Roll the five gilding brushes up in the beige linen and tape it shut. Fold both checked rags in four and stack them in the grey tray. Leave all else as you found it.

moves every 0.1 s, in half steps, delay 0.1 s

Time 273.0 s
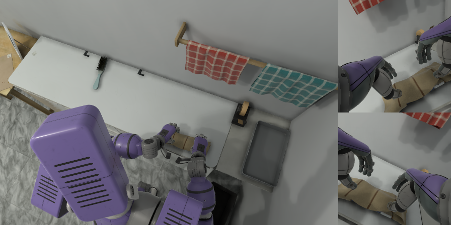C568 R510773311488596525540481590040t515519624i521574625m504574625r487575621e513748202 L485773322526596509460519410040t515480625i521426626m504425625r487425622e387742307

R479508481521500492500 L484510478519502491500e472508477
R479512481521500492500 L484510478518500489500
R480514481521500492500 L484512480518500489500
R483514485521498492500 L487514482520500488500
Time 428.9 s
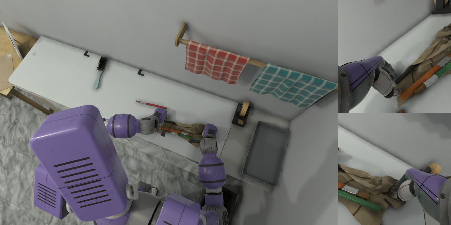C568 R526788330488599506540500591000t515547624i522552626m504545623r487546621e526747230 L468787350500600500459500409031t515476625i521430626m504430626r487430622e383728322

hold
hold
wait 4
L500494500
L500488500500500498500
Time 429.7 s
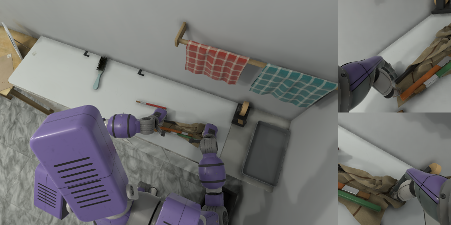C568 R526788330488599506540500591000t515547624i522552626m504545623r487546621e526747230 L468787350500600500459500409030t515476624i521431625m504430626r487430622e383728322

L500480502
L498476500
L498474500
L500474502
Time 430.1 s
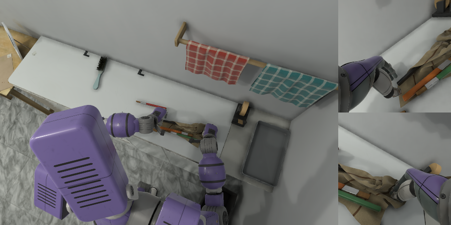C568 R526788330488599506540500591000t515547624i522552626m504545623r487546621e526747230 L468783350501600500459500409030t515476624i521431625m504430626r487430622e382726323

L500478502
L500486500
Le501492506
hold
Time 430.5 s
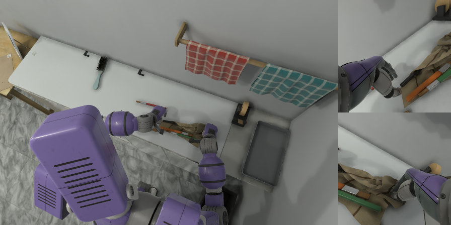C568 R526788330488599506540500591000t515547624i522552626m504545623r487546621e526747230 L468778350501600500459500409030t515476625i521431625m504430626r487430622e382724324

hold
hold
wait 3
L502502502500498500500
L505506503500496500500
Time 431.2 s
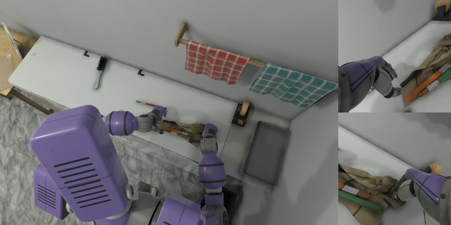C568 R526788330488599506540500591000t515547624i522552626m504545623r487546621e526747230 L468778350500600500459500409030t515476624i521431625m504430626r487430622e382724325

L505508503500492500500
L507512505500490500500
L507514505500490500500
L507514505500488500500
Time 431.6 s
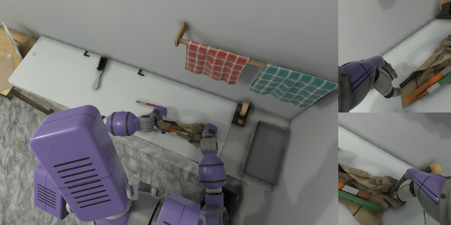C568 R526788330488599506540500591000t515547624i522552626m504545623r487546621e526747230 L469780351501600500465500406030t515476625i521431625m504430626r487430622e385726324

L505514505502486502500
L507514503502486502500
L504514501500490500500
L502514502500494500500
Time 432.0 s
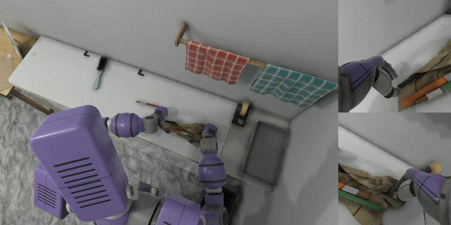C568 R526788330488599506540500591000t515547624i522552626m504545623r487546621e526747230 L470783352500600500474500403030t515476625i521431625m504430626r487430622e388729323

L500516502500498500500
L500514502
L501510506500504500500
L504506511500506500500
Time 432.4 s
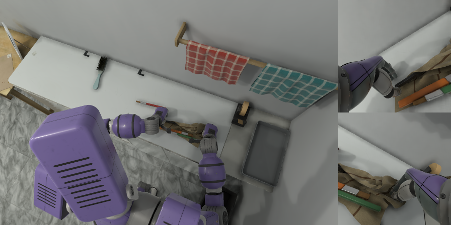C568 R526788330488599506540500591000t515547624i522552626m504545623r487546621e526747230 L470786352500600500476500403030t515476625i521431625m504430626r487430622e389730322

L505502515500506500500
L507500515500506500500
L506502513500506500500
L506502513500506500500
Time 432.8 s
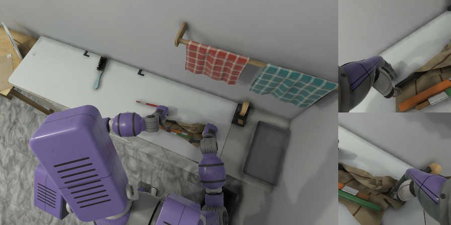C568 R526788330488599506540500591000t515547624i522552626m504545623r487546621e526747230 L471786355500600500471500404030t515476625i521431625m504430626r487430622e389729323

L506500511500506500500
L504500510
L503500504500502500500
hold
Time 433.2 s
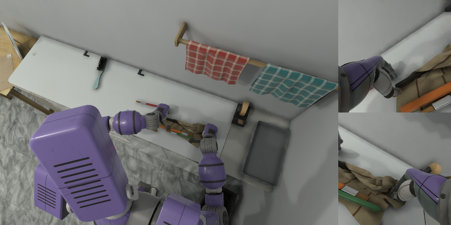C568 R526788330488599506540500591000t515547624i522552626m504545623r487546621e526747230 L472786357500600500468500405030t515476625i521431625m504430626r487430622e390728324

hold
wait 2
L502502500
L506502499500502500500
L511500496500504500500
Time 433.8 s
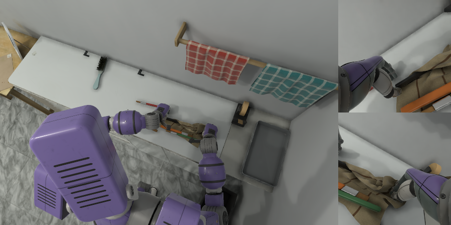C568 R526788330488599506540500591000t515547624i522552626m504545623r487546621e526747230 L473787357500600500467500406030t515476625i521431625m504430626r487430622e390728324

L513500494500504500500
L511500494e507496505
L508500497500502500500
L504500499
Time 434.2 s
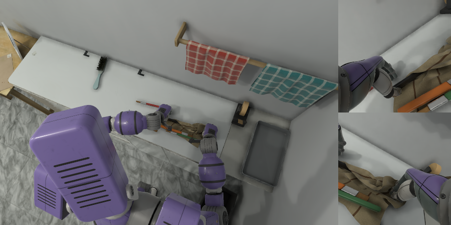C568 R526788330488599506540500591000t515547624i522552626m504545623r487546621e526747230 L475787356500600500465500406030t515476625i521431625m504430626r487430622e391728324

L502502500
hold
hold
hold
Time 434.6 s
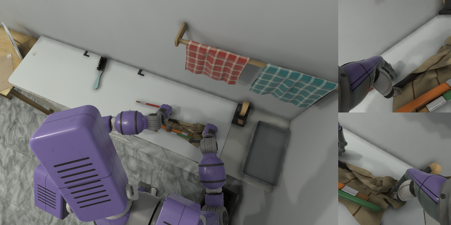C568 R526788330488599506540500591000t515547624i522552626m504545623r487546621e526747230 L475787356500600500464500407030t515476625i521431625m504430626r487430622e392728324

hold
L500500498t500495500i500504501m500506500r500505500
hold
L497500496t500495500i500505500m500506499r500505500
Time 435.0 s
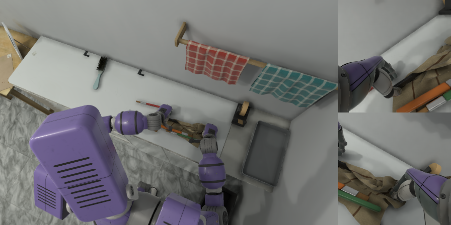C568 R526788330488599506540500591000t515547624i522552626m504545623r487546621e526747230 L475786355500600500464500407029t515475625i521432625m504431626r487431622e391728324

L497502496t499495500i500507500m500506500r500506500
L499502496t499496500i500507500m500506500r500505500
L499500496t500495500i500506500m500505500r500506500
L499500496t500495500i500507500m500506500r500506500
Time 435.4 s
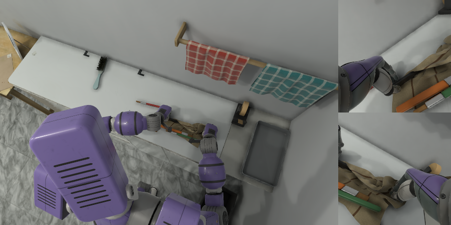C568 R526788330488599506540500591000t515547624i522552626m504545623r487546621e526747230 L475787355500600500465500406014t515469625i521440626m504440626r487439622e391728324

Lt500495500i500507500m500506500r500506500
L500500498t500500499m500506499r500506500
Lt500494498i500505498m500502498r500508500
Lt501489497i500507497m500502498
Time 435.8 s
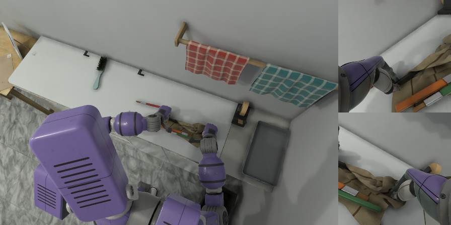C568 R526788330488599506540500591000t515547624i522552626m504545623r487546621e526747230 L475787354500600500465500407007t515468625i521446627m504446626r487447622e390728324

Lt501485496i500507496m500502498
Li499507497
Li499508497m501504499
Lt501488497
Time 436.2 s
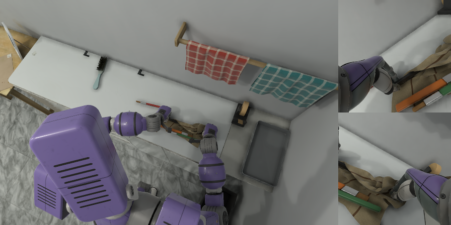C568 R526788330488599506540500591000t515547624i522552626m504545623r487546621e526747230 L474787354500600500465500406006t515466625i521445626m504445625r487452622e390728324

hold
hold
hold
L500498502
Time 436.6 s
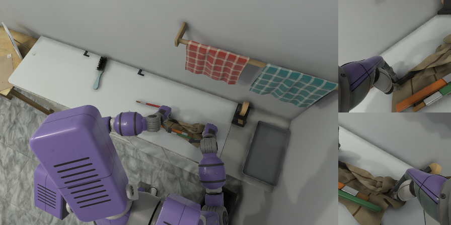C568 R526788330488599506540500591000t515547624i522552626m504545623r487546621e526747230 L475787354500600500465500407006t515466625i521445626m504445626r487452622e390728324

L500496502
L500494500
L498494500
L498494502
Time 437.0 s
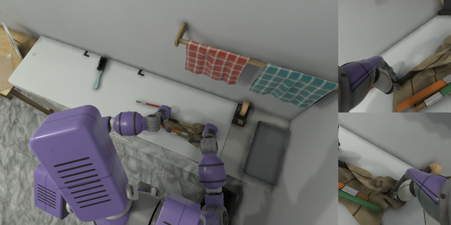C568 R526788330488599506540500591000t515547624i522552626m504545623r487546621e526747230 L474785354500600500465500407006t515466625i521445626m504445626r487452622e390728324

L500494502
hold
L500500500
hold
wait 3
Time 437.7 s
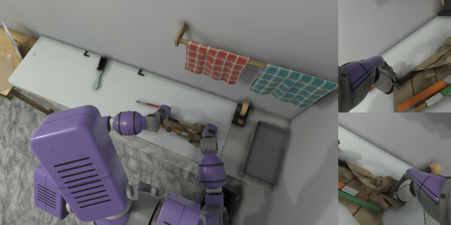C568 R526788330488599506540500591000t515547624i522552626m504545623r487546621e526747230 L474785354500600500465500407006t515466625i521445626m504445626r487452622e390728324

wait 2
L496500501
L492500503
L491500506
L491500506
L492500503
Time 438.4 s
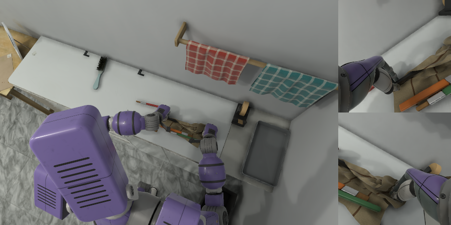C568 R526788330488599506540500591000t515547624i522552626m504545623r487546621e526747230 L473785355500600500464500407006t515466625i521445626m504445626r487452622e388727324

L492498503
L490498504
L491500506t500487496
L491500506
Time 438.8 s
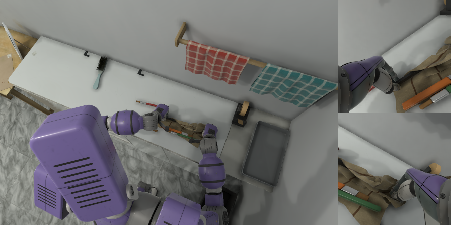C568 R526788330488599506540500591000t515547624i522552626m504545623r487546621e526747230 L471784355500600500464500407006t516466625i521445626m504446626r487452622e387727324

L490500504
L490500504
L493500505
L494500503
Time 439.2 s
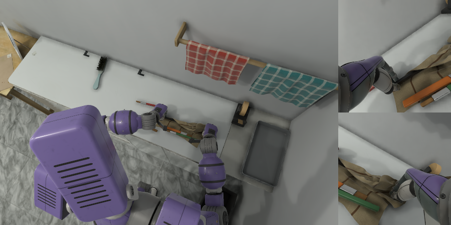C568 R526788330488599506540500591000t515547624i522552626m504545623r487546621e526747230 L469784356500600500464500407005t516466625i521445626m504446626r487452622e385726324

L496500503
hold
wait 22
L502500500
L506500497
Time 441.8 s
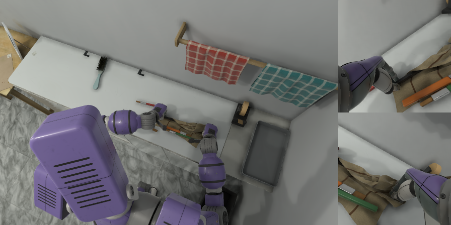C568 R526788330488599506540500591000t515547624i522552626m504545623r487546621e526747230 L469784356500600500464500407006t516466625i521445626m504445626r487452622e385726324

L510500496
L511502496
L513500496
L511500496
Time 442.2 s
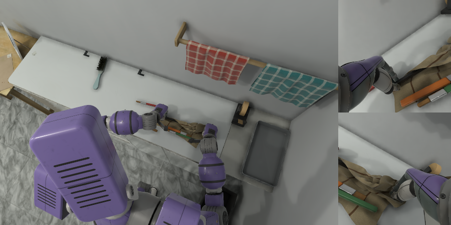C568 R526788330488599506540500591000t515547624i522552626m504545623r487546621e526747230 L471784355500600500465500406006t515466625i521445626m504445626r487452622e387727324

hold
hold
L502500500
hold
hold
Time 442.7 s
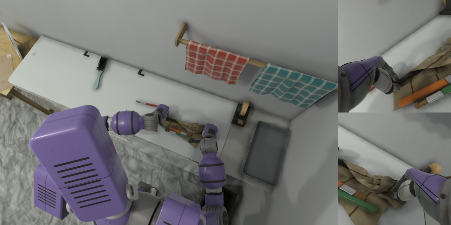C568 R526788330488599506540500591000t515547624i522552626m504545623r487546621e526747230 L472784355500600500465500407006t515466625i521445626m504445626r487452622e388727324

L500500500
hold
R500500500500500500500i498489496r500502501
R502502498t501503498i499497498m500506501r499507501
R502504498t501487501i500509500m500515502r499517501
Rt501477501i500517500m499527504r500519501
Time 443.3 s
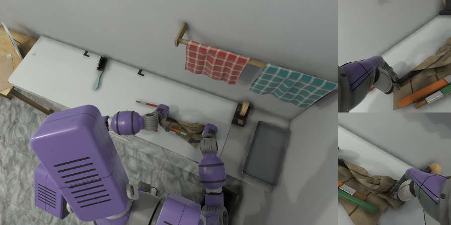C568 R526788330488599506540500591000t515546623i522553626m504548623r487552621e526747229 L472784355500600500465500407006t515466625i521445626m504445626r487452622e388727324

R500502498498500500500t500477501i500520499m500522503r500522501
R502502498t500482500i499516498m500518501r501516499
R502502500t499487500i499506499m500513500r501508499
Rt500495500i499501500m500510500r500501500
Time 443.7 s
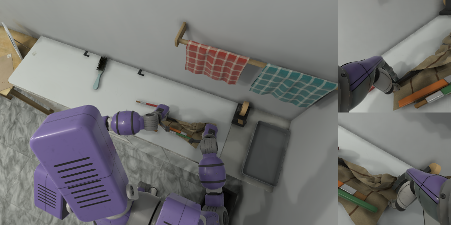C568 R526787329488599505540500592036t515521624i521573625m504571624r488574621e526747229 L472784355500600500465500407006t515466625i521445626m504445626r487452622e388727324

R500500500t500500501m500507501
Rt500502500
R500498500t500502500m499502501
R502490500m499500501
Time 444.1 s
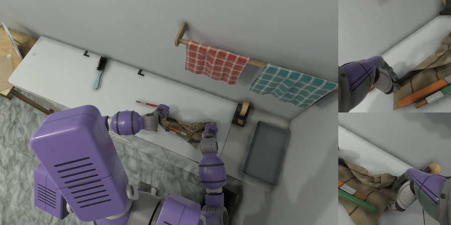C568 R526787329488599505540500592039t515521624i521572625m504577625r487573622e526747229 L472784355500600500465500406005t515466625i521445626m504445626r487452622e388727324

R502482500t500505499i500498500m500501500r500497500
R502478500t501510498i500495499m500498499
R502478500t500499500i501500500m500497500r500501500
R504478497t500496501i500502500m500495500r500502500
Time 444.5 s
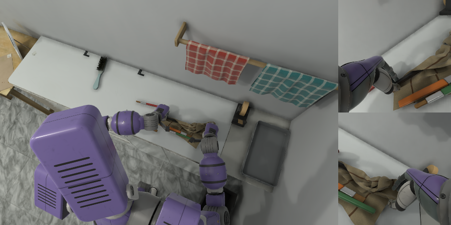C568 R527783329488599505540500591030t516527623i521569625m504576625r487570622e527746230 L472784355500600500465500407006t515466625i521445626m504445626r487452622e388727324

R504476497t499496501i500502500m500501500
R502476500t500498500i500501500m500497500
R502480500t500499500m500498500
R502488500
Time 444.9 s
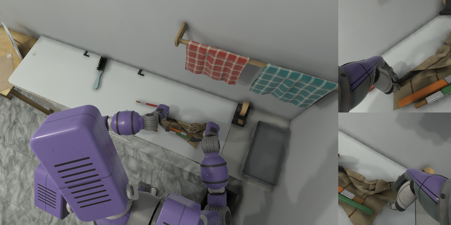C568 R527778329488599505540500591035t515522624i521571625m504574625r487572622e529746230 L472784355500600500465500407006t515466625i521445626m504445626r487452622e388727324

hold
hold
R499496496502500500500 L500500502t501485495i499510497
R501492492504500499500 L503500504t501481493i499512495m500506497
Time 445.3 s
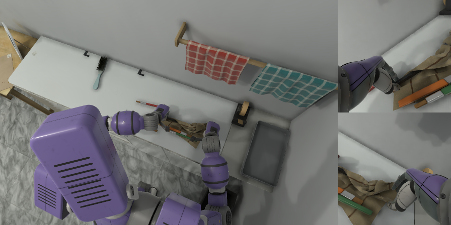C568 R527777329487599505540500591035t515522624i521572625m504572625r487572622e529745230 L472784355500600500465500407005t515466625i521445626m504445626r487452622e388727324

R500488488506500499500 L505496505t502480493i499513495r500501500
R499486484506500501500 L505492507
R501484482508500501500 L506490511
R501486480508500499500 L506488511
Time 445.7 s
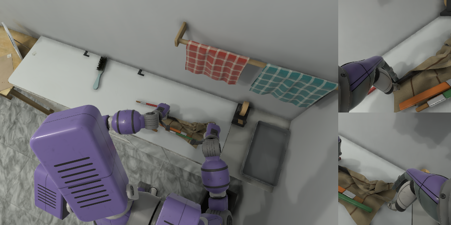C568 R527774325488599511540495591035t515522624i521572625m504572625r487572622e530745225 L473783357500600500465500407005t515465625i521445626m504445626r487453622e389727325

R497488480508500499500 L508486511
R495488481510500500500 L510484512
R493490481508500499500 L510482512502500502500
R493492483506500497500 L510480510507500503500
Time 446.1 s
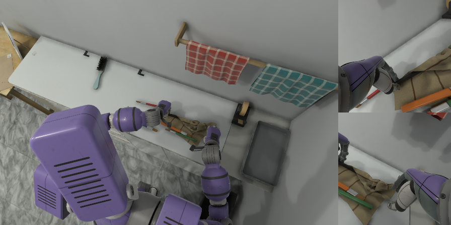C568 R526771321489598517540489591035t515522624i521572625m504572625r487572622e529745218 L475779359499600501465501407005t515465625i521446626m504445626r487453622e391726326

R493494485506500497500 L510480510507500503500
R494494487506500499500 L510480508507500503500
R494496489504500499500 L510480508507500503500
R496496489504500497500 L510480508505500503500
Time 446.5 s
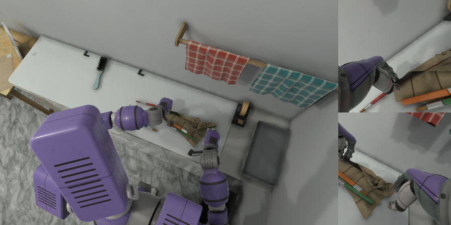C568 R525770318490597521540484590035t515522624i521572625m504572625r487572622e528744213 L477775362497600506464505407005t515465625i521446626m504445626r487453622e394725327

R496498490504500497500 L508480509505500503500
R494498491504500499500 L509480507505500503500
R494498489504500499500 L510480508505500503500
R496498490504500497500 L508480509505500503500
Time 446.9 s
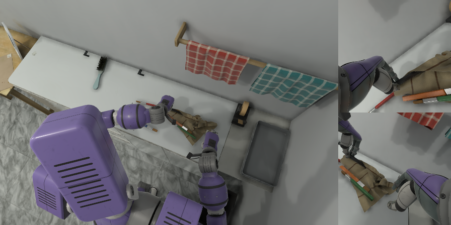C568 R524769316492597524540481590035t515522624i521572625m504572625r487572622e527744210 L479770364494599510464507407005t515465625i521446626m504445626r487453622e397723329

R497500492 L507484505
R497500494502500500500 L507488503502500500500
L503494504e503492506
hold
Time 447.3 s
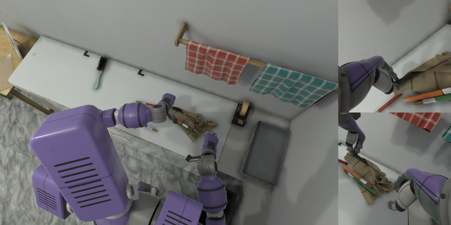C568 R524769315492596526540479589035t515522624i521572625m504572625r487572622e526744208 L480768365494599511464508407005t515465625i521446626m504445626r487453622e398722330

hold
hold
hold
hold
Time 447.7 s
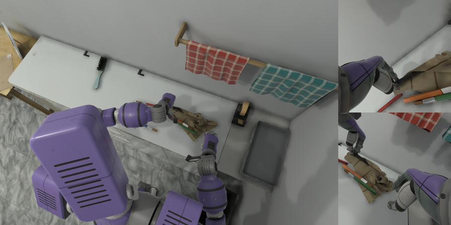C568 R524769315492596526540479589035t515522624i521572625m504572625r487572622e526744208 L480768365494599511464508407005t515465625i521446626m504445626r487453622e398722330

hold
hold
hold
hold
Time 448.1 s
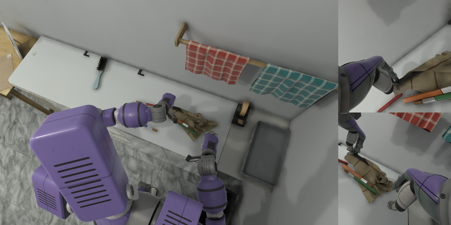C568 R524769315492596526540479589035t515522624i521572625m504572625r487572622e526744208 L480768365494599511464508407005t515465625i521446626m504445626r487453622e398722330

hold
hold
hold
hold
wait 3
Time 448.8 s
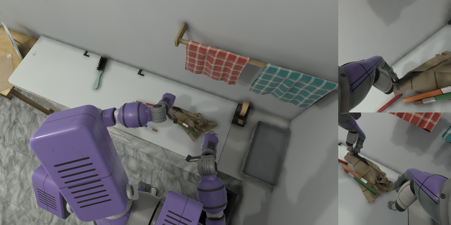C568 R524769315492596526540479589035t515522624i521572625m504572625r487572622e526744208 L480768365494599511464508407005t515465625i521446626m504445626r487453622e398722330

hold
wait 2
R500498500502500500500 L502494502502500500500
R500494498506500497500 L503490506504500497500
R500492498508500497500 L505484507507502495500
